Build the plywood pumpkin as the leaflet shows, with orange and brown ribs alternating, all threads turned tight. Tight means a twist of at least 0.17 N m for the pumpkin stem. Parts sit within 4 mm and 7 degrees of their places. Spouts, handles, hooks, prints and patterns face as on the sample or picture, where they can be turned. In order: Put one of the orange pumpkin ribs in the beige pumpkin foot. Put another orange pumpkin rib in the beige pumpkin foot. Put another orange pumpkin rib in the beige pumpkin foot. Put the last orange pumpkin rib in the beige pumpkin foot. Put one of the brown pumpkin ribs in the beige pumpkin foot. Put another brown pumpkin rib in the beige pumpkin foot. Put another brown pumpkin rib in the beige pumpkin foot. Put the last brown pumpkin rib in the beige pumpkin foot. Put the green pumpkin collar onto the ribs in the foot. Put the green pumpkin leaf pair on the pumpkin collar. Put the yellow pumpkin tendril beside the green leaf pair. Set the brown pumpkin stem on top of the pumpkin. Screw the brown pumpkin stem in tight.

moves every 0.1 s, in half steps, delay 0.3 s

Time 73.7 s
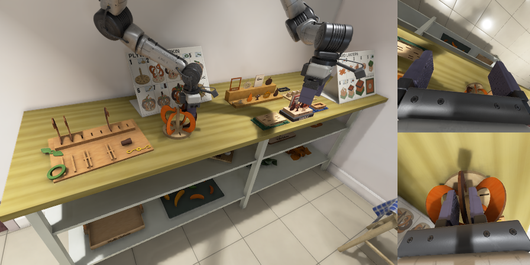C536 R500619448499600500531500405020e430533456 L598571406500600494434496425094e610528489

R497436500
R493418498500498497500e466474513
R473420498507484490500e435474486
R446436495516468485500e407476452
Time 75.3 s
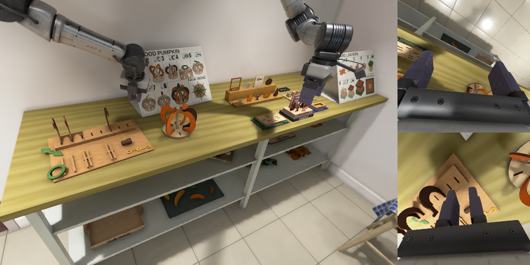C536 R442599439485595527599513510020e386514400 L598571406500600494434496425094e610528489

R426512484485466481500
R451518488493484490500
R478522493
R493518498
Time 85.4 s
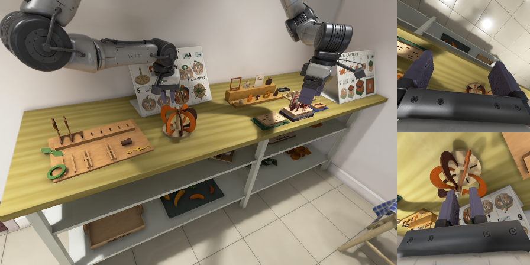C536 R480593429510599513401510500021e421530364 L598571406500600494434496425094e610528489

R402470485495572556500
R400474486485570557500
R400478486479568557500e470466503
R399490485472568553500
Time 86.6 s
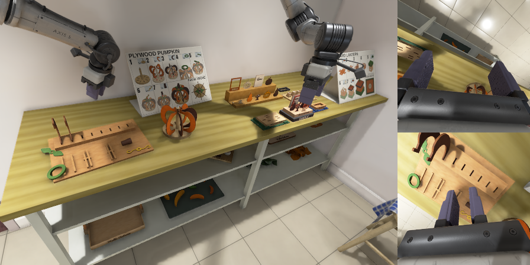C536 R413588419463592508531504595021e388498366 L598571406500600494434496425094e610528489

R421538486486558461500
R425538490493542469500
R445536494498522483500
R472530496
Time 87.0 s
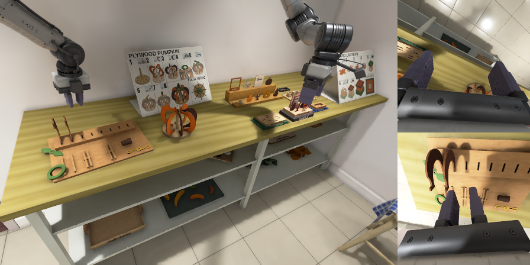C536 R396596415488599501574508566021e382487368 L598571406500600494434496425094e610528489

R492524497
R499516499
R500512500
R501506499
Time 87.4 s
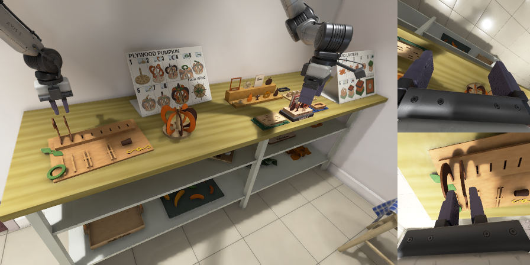C536 R386603414500600500584500555021e379486373 L598571406500600494434496425094e610528489

R501504499
hold
hold
hold
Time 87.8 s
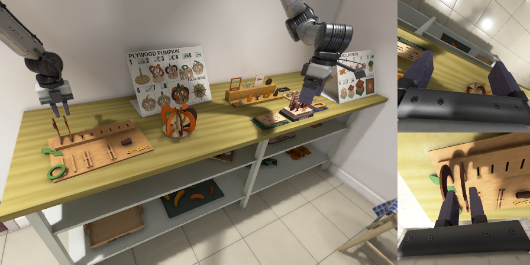C536 R386606414500600500584500555021e379488374 L598571406500600494434496425094e610528489

R500512500
R501526501
R500540503
R500544503500502500500
R500538500
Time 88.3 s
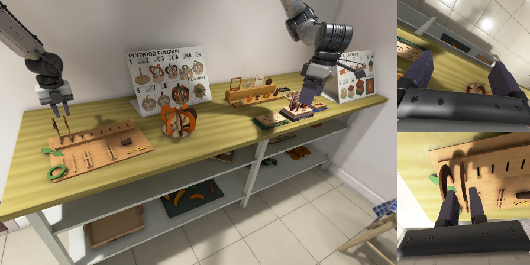C536 R386607414500600500584500555021e379489375 L598571406500600494434496425094e610528489

R500528500
R500514500
R500504500
hold
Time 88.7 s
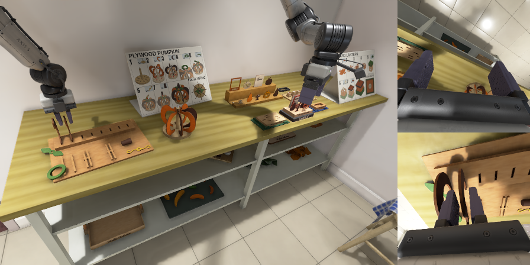C536 R386615414500600500584500554021e380495380 L598571406500600494434496425094e610528489

hold
R500500500500500500479
hold
hold
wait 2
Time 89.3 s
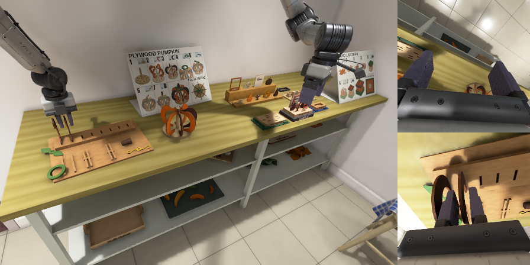C536 R386617414500600500584500554021e380496381 L598571406500600494434496425094e610528489

hold
R501496501
R504480504
R512462508501500501500
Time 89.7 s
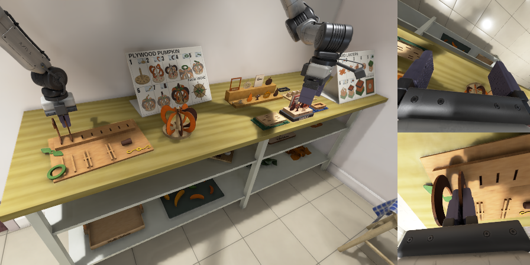C536 R386617414500600500584500554004e380496381 L598571406500600494434496425094e610528489

R539462524502502509500
R564470539503502521500
R581482556510506534500
R584488561517508545500e532564506
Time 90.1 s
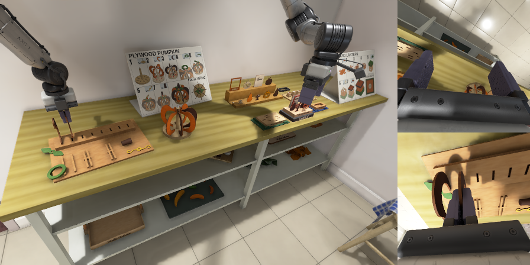C536 R388612415498600500584501554004e380494379 L598571406500600494434496425094e610528489

R591490569525508542500e539576513
R600490573531510534500e542578521
R605490575531514515500e537568528
R609490574527516494500e530552530
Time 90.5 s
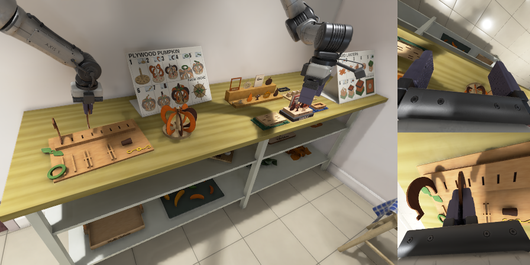C536 R402608425477597507584517551004e384501378 L598571406500600494434496425094e610528489

R612492571523518481500
R615492571518518475500
R616494570508518471500
R616494567496516469500
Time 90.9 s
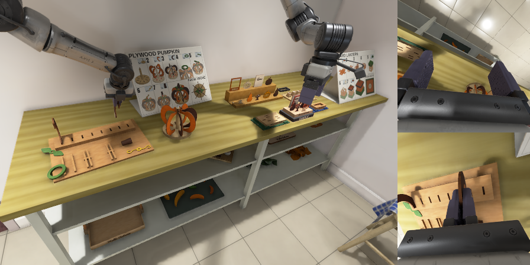C536 R428606443469590532588514546004e392515384 L598571406501600494434496425094e610528489

R612494563477514472500e526540593
R614494558458512479500e536542622
R608498550451510488500e553542631
R602504537453508497500e567540617
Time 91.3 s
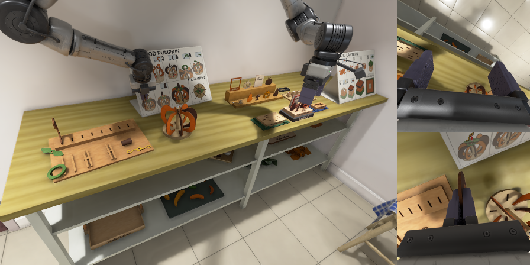C536 R453604458492593536593494536004e396524396 L598571406500600494434496425094e610528489

R582518503469506502500
R561534468483502502500
R537540449493500501500
R522536450
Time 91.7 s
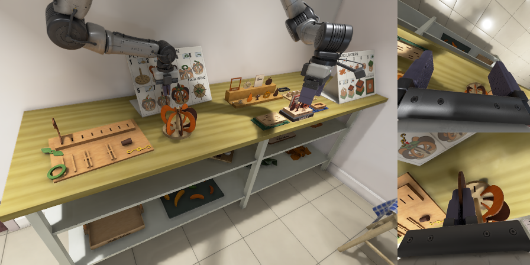C536 R473604467501600508595497531004e407533421 L598571406500600494434496425094e610528489

R511526468
R503520486
R499514499
R499510501
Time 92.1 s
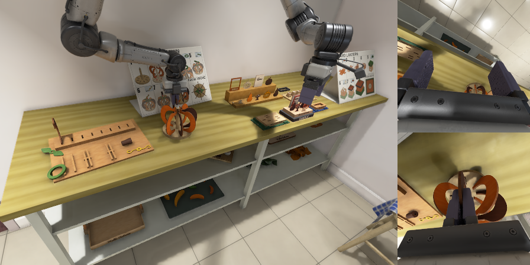C536 R483613458500600500595500530004e415538422 L598571406500600494434496425094e610528489

R500506500
hold
hold
R501502499
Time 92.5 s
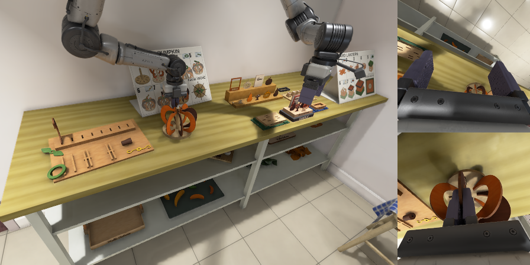C536 R483615457500600500595500531004e416539421 L598571406500600494434496425094e610528489

R503506497
R503508497
R500508500e506506495
R499510499
R500514500
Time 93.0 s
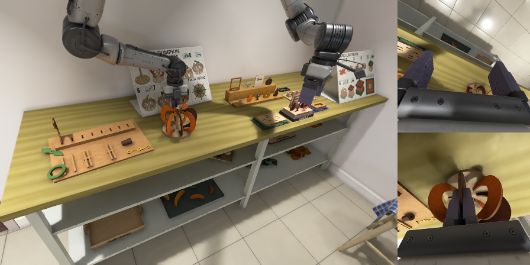C536 R483616457500600500595500531004e417539421 L598571406500600494434496425094e610528489

R499514501
R499510501
R500510500
R500510500
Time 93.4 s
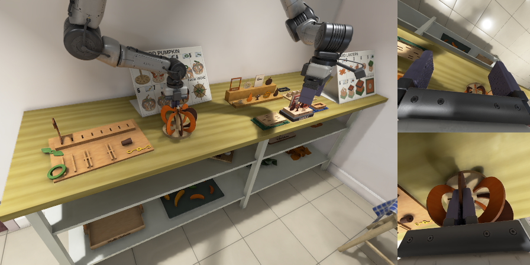C536 R483619457500600500595500530004e418540420 L598571406500600494434496425094e610529489

hold
hold
R501500501
hold
hold
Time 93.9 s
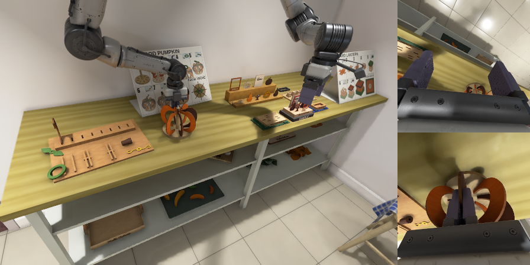C536 R483619457500600500595500530004e418540420 L598571406500600494434496425094e610528489

hold
R500500500500500500516
hold
hold
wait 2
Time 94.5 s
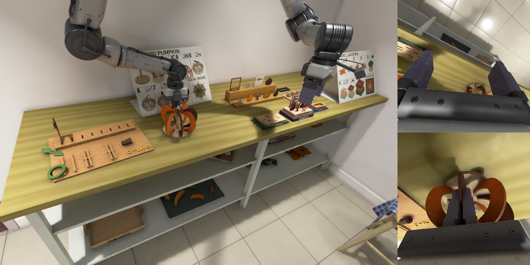C536 R483619457500600500595500530004e418540420 L598571406500600494434496425094e610529489

hold
hold
R499484499
R497460500
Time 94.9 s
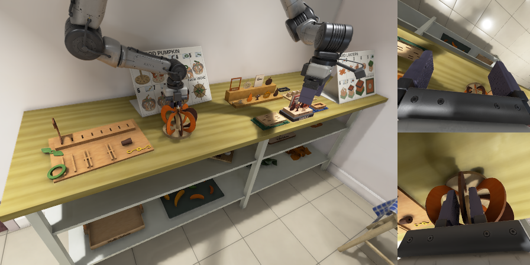C536 R483619457500600500595500530020e418540420 L598571406500600494434496425094e610529489

R493432498
R489410497504500499500e462480489
R464418487516498496500e444468457
R433440475529496493500e425452422
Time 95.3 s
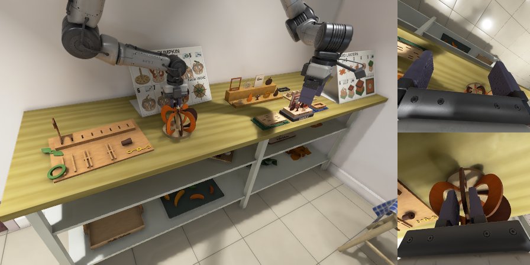C536 R483613457500600500595500531020e416539420 L598571406500600494434496425094e610528489

R404468464541492497500e421440388
R386488459552490506500e435436367
R377498453543488520500e454438376
R371502445524486535500e471446404
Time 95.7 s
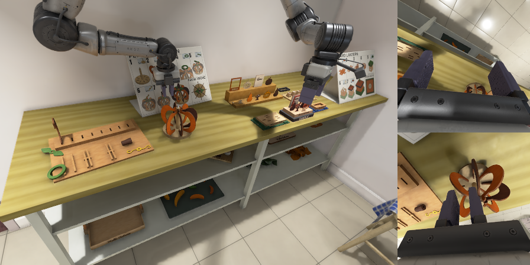C536 R473598453503599515594492532020e404532412 L598571406500600494434496425094e610528489

R371504445503484538500e477452434
R371506442487482536500
R369504441477482532500
R371504440476482525500
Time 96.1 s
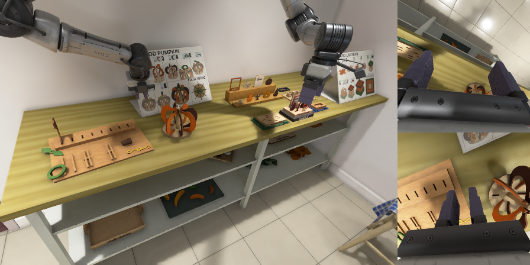C536 R447597443483591538592500539020e394519387 L598571406500600494434496425094e610528489

R375504438477484513500
R378506438476486500500
R386508442477488481500
R395508445480490461500
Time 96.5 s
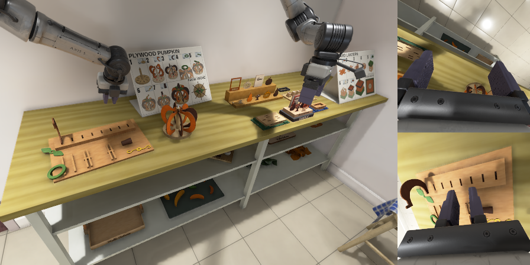C536 R422598432463590523585523548020e388509379 L598571406500600494434496425094e610528489

R404504449485492454500e480424469
R414502457492492459500e488444478
R426504464496494463500
R442512472498496477500
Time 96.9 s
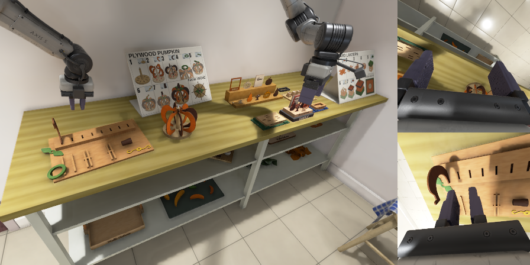C536 R395600417477597503584518552020e382493373 L598571406500600494434496425094e610528489

R455518481500498489500
R481522488
R494518497
R500514500
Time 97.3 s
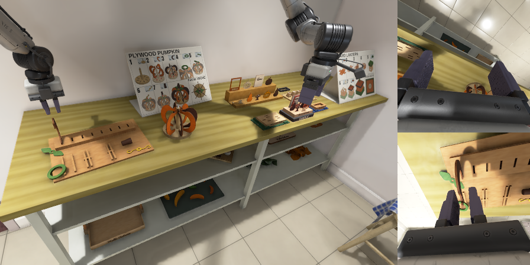C536 R380602410499600500584501555020e379484371 L598571406500600494434496425094e610528489

R500508500
R501504499
hold
R500502500
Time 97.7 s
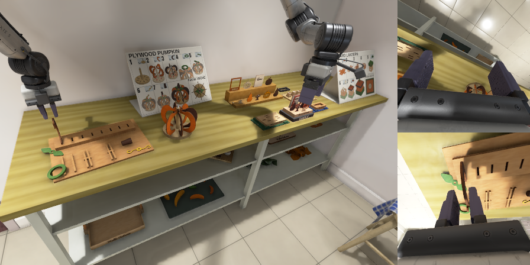C536 R378605409500600500584500555020e379485373 L598571406500600494434496425094e610528489

hold
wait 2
R501512501
R501528501
R501540501
